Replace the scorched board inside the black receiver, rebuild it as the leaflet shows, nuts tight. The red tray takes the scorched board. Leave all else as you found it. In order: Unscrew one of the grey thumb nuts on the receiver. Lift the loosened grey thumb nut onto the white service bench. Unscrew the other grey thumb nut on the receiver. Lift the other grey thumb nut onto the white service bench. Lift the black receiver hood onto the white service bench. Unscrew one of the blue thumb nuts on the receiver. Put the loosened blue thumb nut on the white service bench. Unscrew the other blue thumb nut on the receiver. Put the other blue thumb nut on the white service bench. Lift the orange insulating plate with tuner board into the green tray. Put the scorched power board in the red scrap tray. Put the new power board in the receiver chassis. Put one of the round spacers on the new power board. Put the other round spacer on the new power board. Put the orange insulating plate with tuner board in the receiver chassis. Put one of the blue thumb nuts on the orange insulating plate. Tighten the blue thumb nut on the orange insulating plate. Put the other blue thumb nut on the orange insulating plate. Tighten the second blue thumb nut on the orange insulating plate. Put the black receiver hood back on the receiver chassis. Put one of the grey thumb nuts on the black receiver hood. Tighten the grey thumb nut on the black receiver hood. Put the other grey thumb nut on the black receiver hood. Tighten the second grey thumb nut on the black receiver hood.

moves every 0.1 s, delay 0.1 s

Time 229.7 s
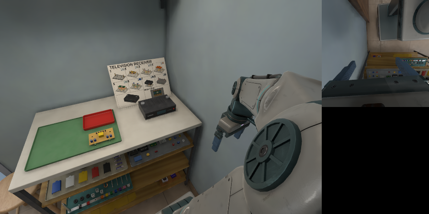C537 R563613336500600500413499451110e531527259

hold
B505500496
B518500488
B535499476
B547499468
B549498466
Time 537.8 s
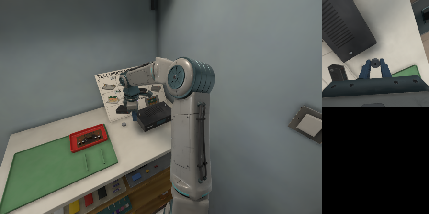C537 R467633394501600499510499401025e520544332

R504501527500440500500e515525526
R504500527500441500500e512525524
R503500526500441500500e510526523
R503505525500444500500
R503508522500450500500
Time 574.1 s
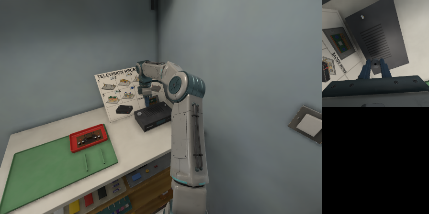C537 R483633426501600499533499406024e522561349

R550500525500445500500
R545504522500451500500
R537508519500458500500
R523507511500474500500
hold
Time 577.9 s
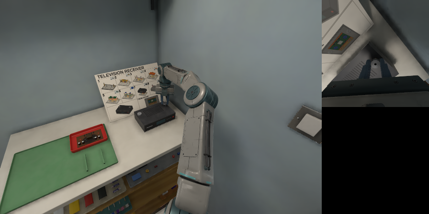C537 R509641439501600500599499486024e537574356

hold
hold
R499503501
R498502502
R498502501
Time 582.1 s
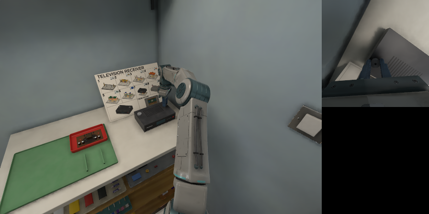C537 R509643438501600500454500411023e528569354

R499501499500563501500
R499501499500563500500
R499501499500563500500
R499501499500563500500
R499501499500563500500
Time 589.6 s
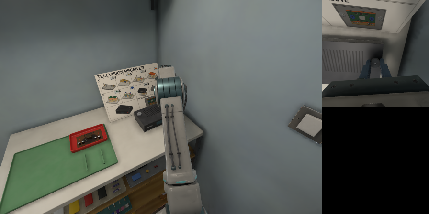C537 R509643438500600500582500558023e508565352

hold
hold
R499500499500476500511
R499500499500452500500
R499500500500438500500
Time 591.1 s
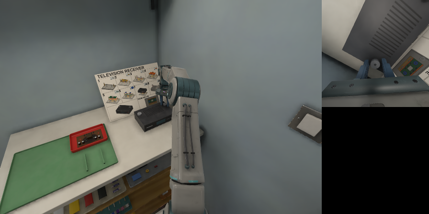C537 R509643438500600500403500525034e520566353

R499500500500438500500
R499500500500438500500
R501500500499438499500
R501501500500438499500e513506503
R500500500500438500500
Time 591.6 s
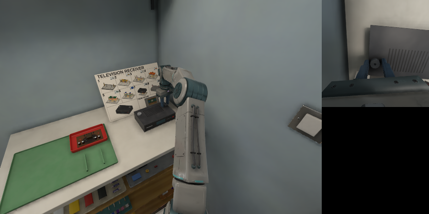C537 R509644438501600499432500426034e526568354

R500500499500438500500
R500500500499437500500
R499500500500437500500
R500500500500438500500
R500500500500438500500e512507502
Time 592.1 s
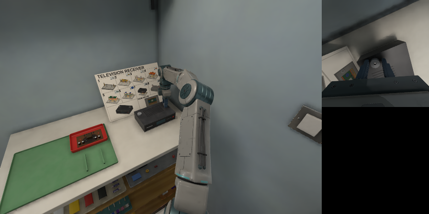C537 R509644438500600500533500406034e531571355

R500500500500438499500
R500500500500438500500
R500500499500442500500
R500500500499461500500
R500500500500487500486
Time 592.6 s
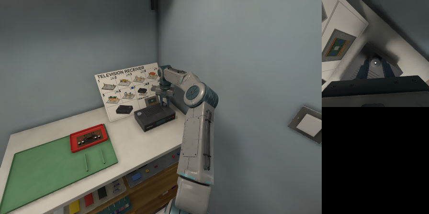C537 R509644438501600500598499479034e537574356

R499500500500521500500
R499500500500546500500e494496498
R500500500500560500500
R500500500500563500496
R500500499500563500500
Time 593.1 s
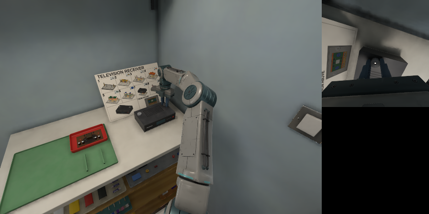C537 R509644438501600500572499431023e535573356

R500500499501563500500
R500500499500562500500e492494498
R500500499500562500500
R500500499500562500500
R500500498500563500500
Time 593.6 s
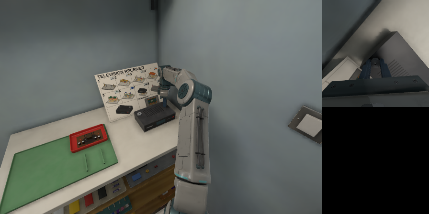C537 R509644438501600500474500404023e530570355

R500500498500563500500
R500500498500562500500
R500500498500562500500e491496498
R500500498500562500500
R500500498500563500500
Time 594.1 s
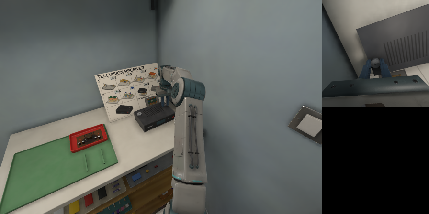C537 R509644438500600500403500477023e524568354

R499500498500563500500
R499500498500562500500
R499500498500562501500
R499500498500562501500
R499500498500562500500
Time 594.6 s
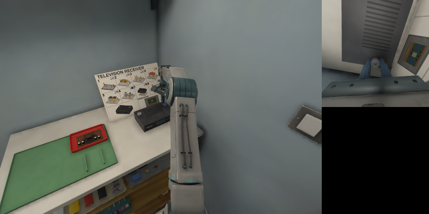C537 R509644438500600500434500575023e518566353

R499500498500562500500e490498498
R499500498500563500500
R499500498500563501500
R499500499500562500500
R498499499500562500500
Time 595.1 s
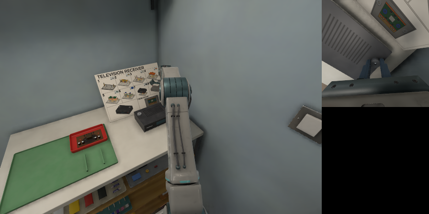C537 R509644438500600500535500594023e512565352

R498499499500558500500
R499499499500539500500
hold
hold
hold
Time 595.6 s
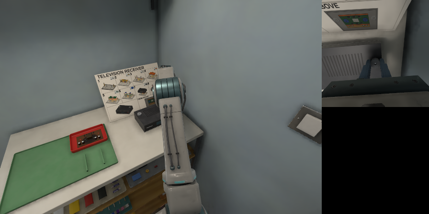C537 R509644438500600500585500552023e507566352

R499499499500476500511
R499499499500452500500
R499499500500438500500
R500501500500437500500e516500501
R500501500500437500500
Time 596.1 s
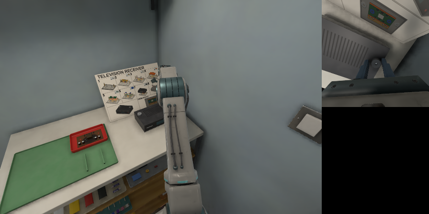C537 R509644438500600500539500592034e510565352

R501500500500438500500
R500499500500438500500
R500501500499438500500
R500500500499438500500
R500500500500438500500
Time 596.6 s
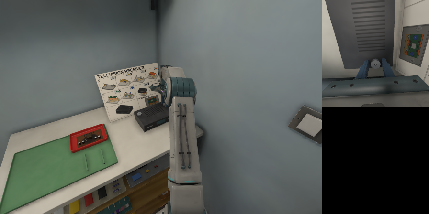C537 R509644438500600500437500578034e516565353

R500499500500437500500e515502501
R501500499500437500500
R501500500500438500500
R500501500500438500500
R499500500500438499500
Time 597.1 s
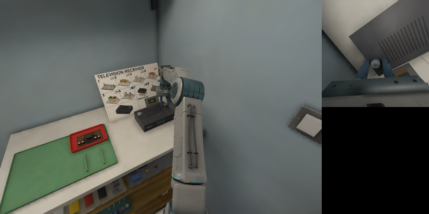C537 R509644438500600500402500482034e523567354

R500501500500438499500
R500500500500438500500
R500500500499438500500e514508502
R500500500499437500500
R500500500500437500500
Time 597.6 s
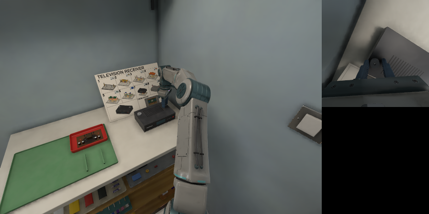C537 R509644438501600499469499405034e528569355

R500499500500438500500
R500500500500438500500
R500501500500438500500
R501500500500438500500
R500499499500438500500e512508502
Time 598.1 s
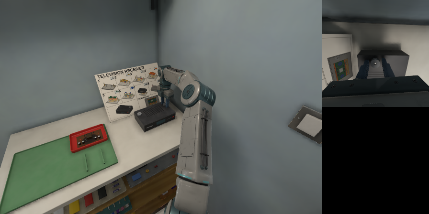C537 R509644438501600499561499421034e534572355

R500500500500441500500
R500501500500461500500
R500500500500488500486
R499500500500521500500
R500500500500546500500
